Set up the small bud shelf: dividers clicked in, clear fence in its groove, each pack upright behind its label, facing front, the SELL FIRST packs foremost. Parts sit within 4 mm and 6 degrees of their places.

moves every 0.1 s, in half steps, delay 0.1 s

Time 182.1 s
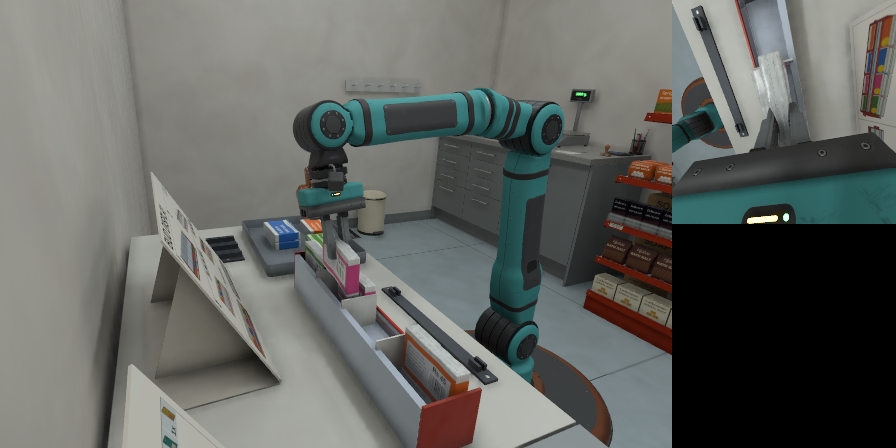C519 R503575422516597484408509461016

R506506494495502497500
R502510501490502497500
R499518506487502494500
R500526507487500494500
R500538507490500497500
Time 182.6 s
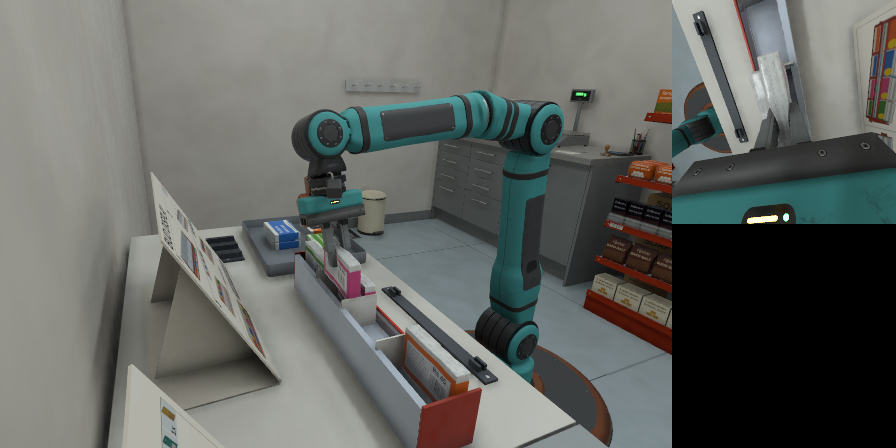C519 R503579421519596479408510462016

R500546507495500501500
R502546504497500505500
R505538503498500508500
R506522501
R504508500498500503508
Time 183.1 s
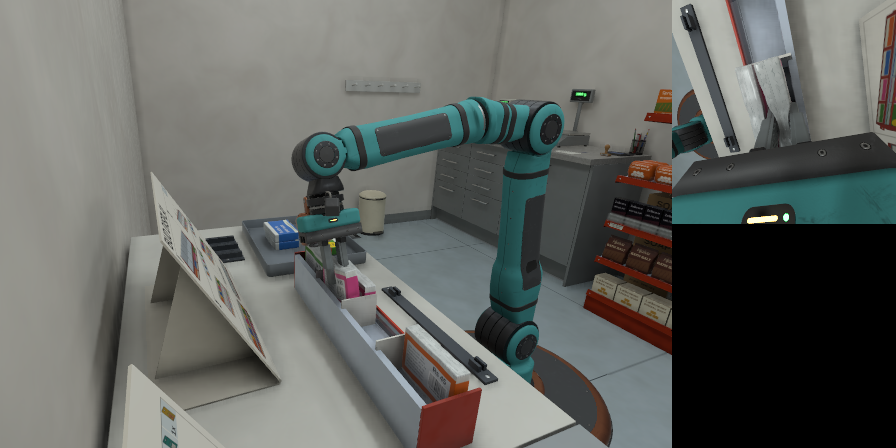C519 R503588422519595474408507461016

R500502500
R498498499
hold
hold
hold
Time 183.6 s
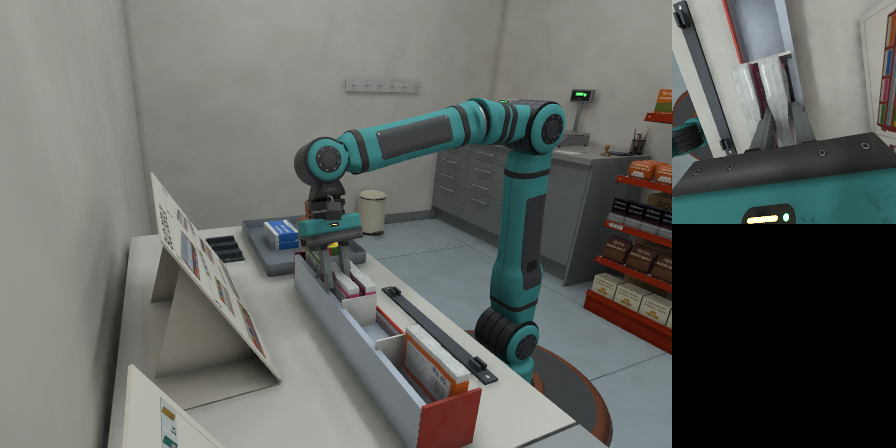C519 R503590422517595474408506461024

hold
hold
hold
R502478501
R503458502
R502434504
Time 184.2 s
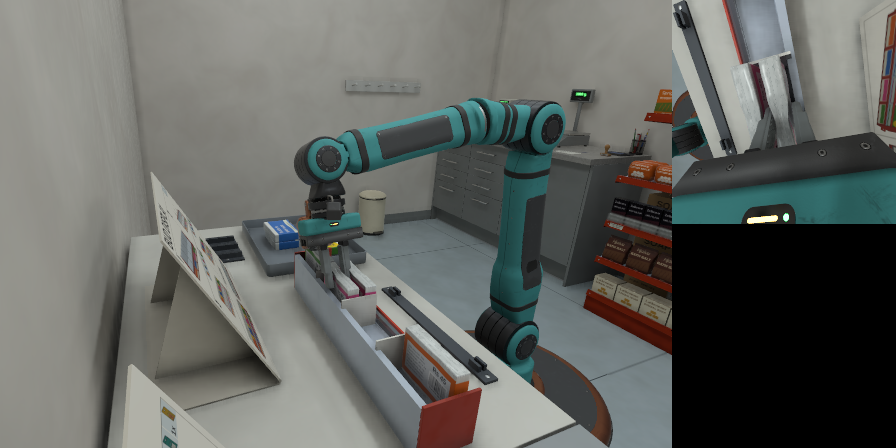C519 R503589422517595474408506461024

R503428511
R499440541
R495462579499500502500
R492482610
R491492623499500502540
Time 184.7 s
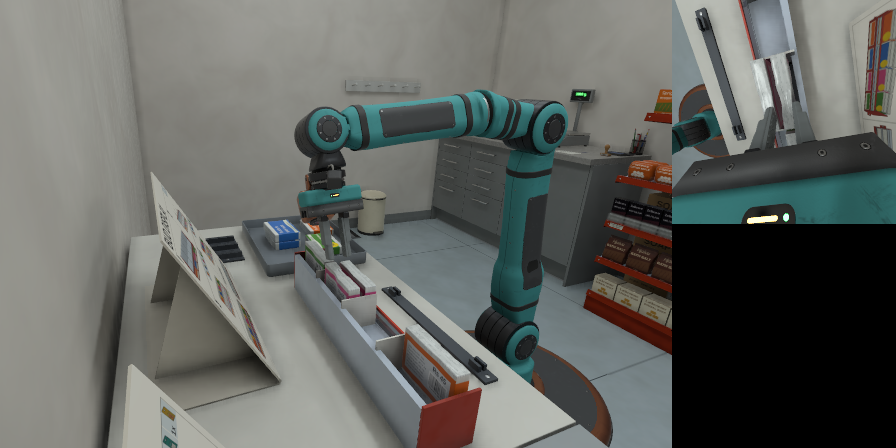C519 R502577429517595474408506461024

R489500627499500502540
R489504627499500502540
R489508627499500502530
R491512628
R489516627499500502500
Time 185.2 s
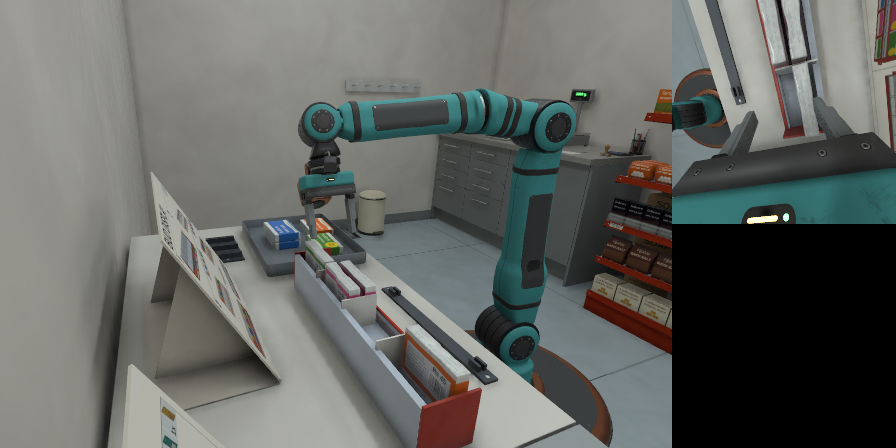C519 R500577456516595472408504461087

R490520625
R490524625
R490528625501500503500
R490532625
R491536623501500503500
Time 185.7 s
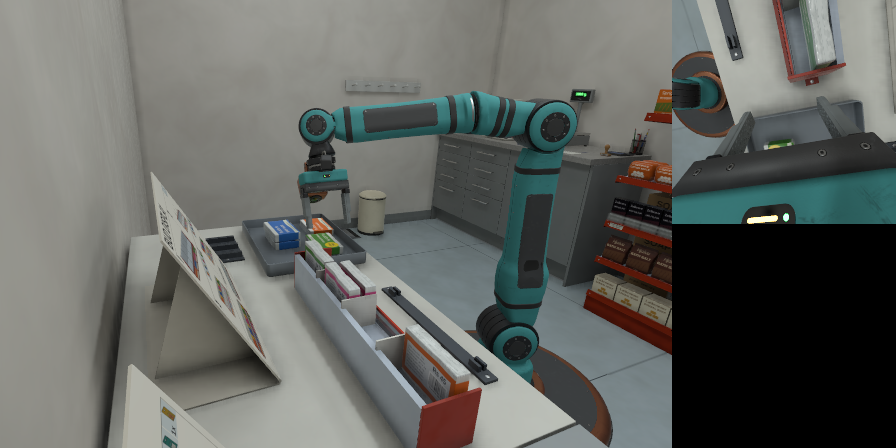C519 R497581484515594470408502461088

R491540620
R492542619499500502500
R492546614
R493548605
R495548574
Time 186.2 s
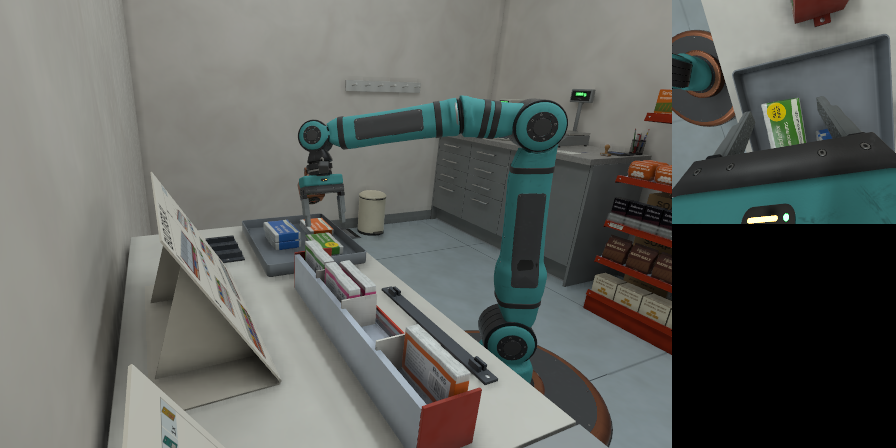C519 R495591511514594469408501461088

R498544543
R501528514
R502512504
hold
hold
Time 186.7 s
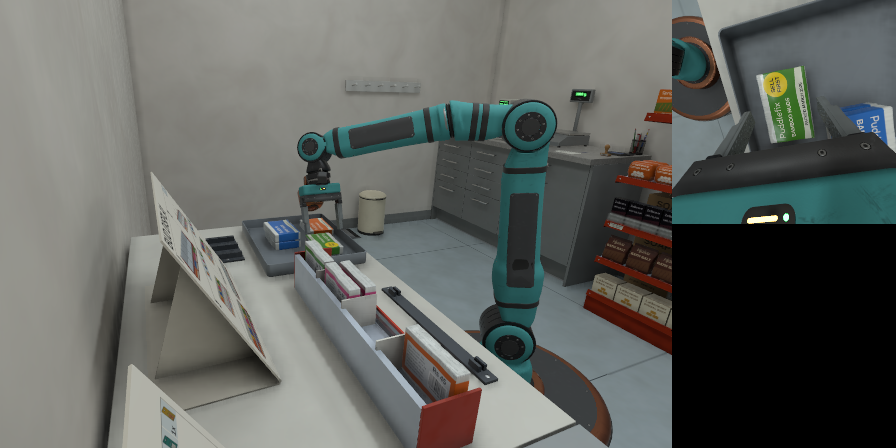C519 R494599521514594469408501461088

R502498501
R502500501
R500518504499502502500
R499538509499506502500
R499552509
R501550505500504500500
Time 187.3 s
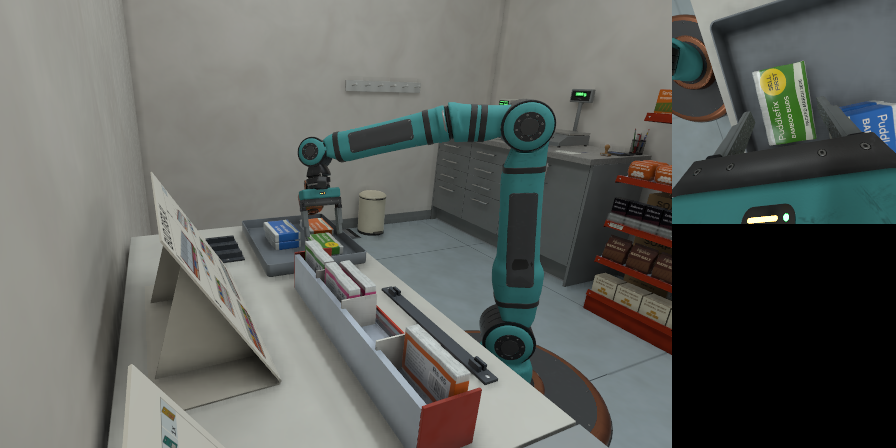C519 R493603522513594469407500463088

R502536501
R502518501500500500476
R500506500
R500500500
hold
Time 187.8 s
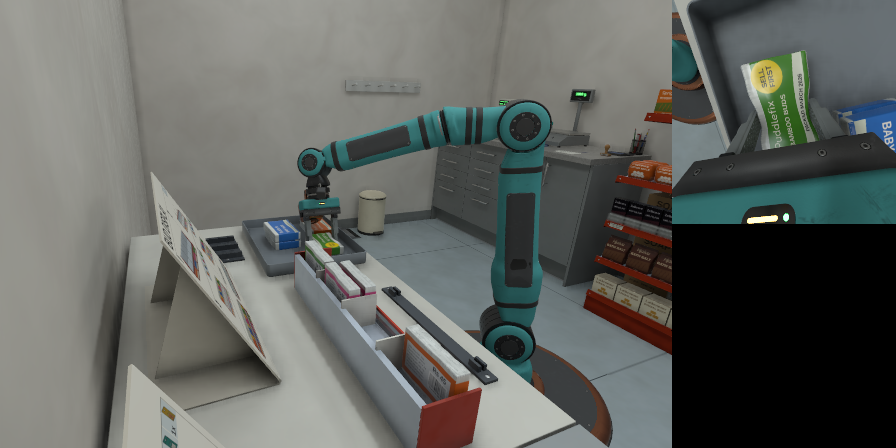C519 R493610523513594468407500464064

R501494498
R503476499
R503456499
R502444501
R502446501
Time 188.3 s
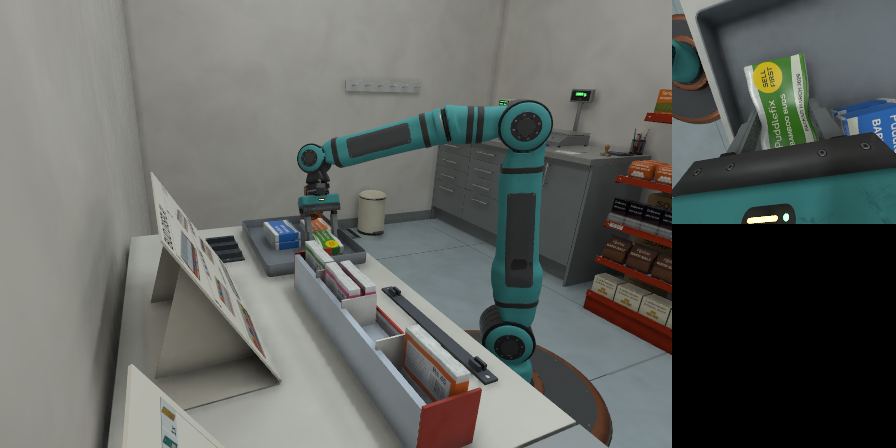C519 R493605523513594468407500464064

R503464499
hold
R503494499
hold
hold
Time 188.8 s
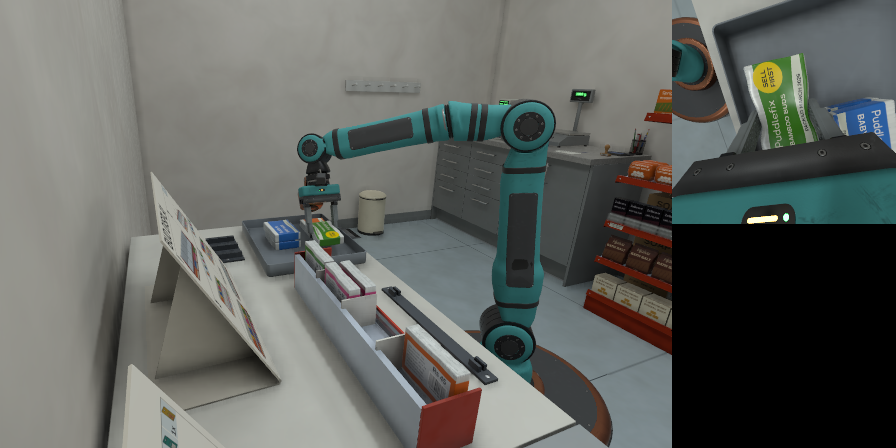C519 R493600523513594468407500464064

hold
R508480495505498503500
R512462488511496504500
R520450475522490511500
R526452464529484513500
R530458457535480516500
